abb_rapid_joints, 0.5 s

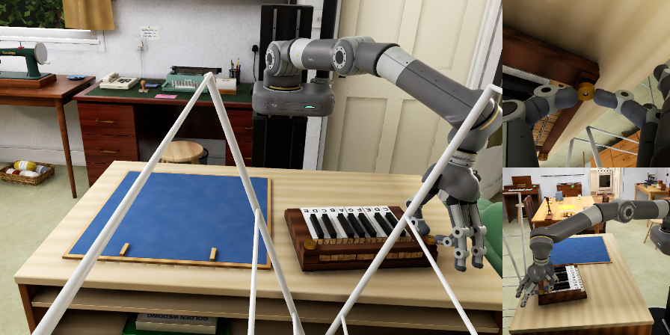R joints -27 74 2 30 -40 87 -25, 787 315 68, 15 -15 -98, 86 51 5, 17, tips 0 -22 158, 30 95 176, 0 19 161, -30 95 176. Torso joints 786. Base. Camera 1553 -67 570, -91 -3 -42, -4 100 3
MoveAbsJ [-27.0,73.7,2.0,29.8,-39.9,87.3,-24.5], vmax, fine, tool0;
g_MoveTo 17.2;
Set_thumb [0.0,-22.0,158.0];
Set_index [30.3,94.6,176.3];
Set_middle [0.0,18.5,160.6];
Set_ring [-30.3,95.3,175.9];
Set_torso [786.1];
Set_base [0.0,0.0,0.0];

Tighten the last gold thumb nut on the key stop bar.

MoveAbsJ [-27.0,73.8,2.2,29.9,-39.9,87.1,-24.7], vmax, fine, tool0;
g_MoveTo 25.6;
Set_thumb [0.0,-26.0,158.0];
Set_index [30.3,113.6,165.3];
Set_middle [0.0,23.6,160.5];
Set_ring [-30.3,114.3,164.9];
